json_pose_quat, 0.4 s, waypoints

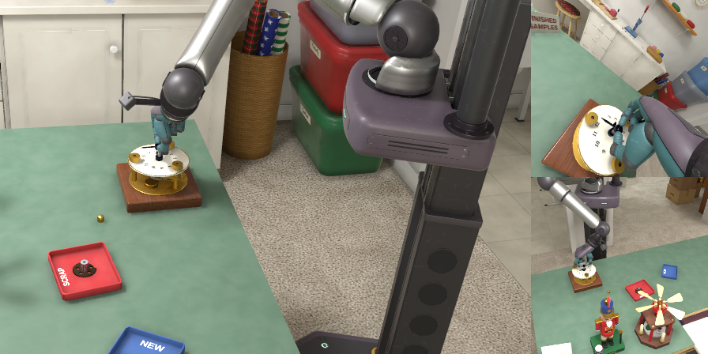R 524 -8 105, 1 -2 -100, 38 -93 3, 4, tips 18 33 106, 18 59 108, 6 45 64, -10 42 58, -21 41 53. Base. Camera 260 1416 977, 2 -84 -54, -99 -9 11
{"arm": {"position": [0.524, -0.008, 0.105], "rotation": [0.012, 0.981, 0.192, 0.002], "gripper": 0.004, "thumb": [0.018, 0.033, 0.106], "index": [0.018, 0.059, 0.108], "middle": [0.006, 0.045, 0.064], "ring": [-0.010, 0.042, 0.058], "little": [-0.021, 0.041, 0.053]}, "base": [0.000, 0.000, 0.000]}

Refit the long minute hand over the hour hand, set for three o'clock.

{"arm": {"position": [0.523, -0.009, 0.101], "rotation": [0.011, 0.981, 0.192, 0.005], "gripper": 0.000, "thumb": [0.018, 0.035, 0.105], "index": [0.019, 0.056, 0.107]}}
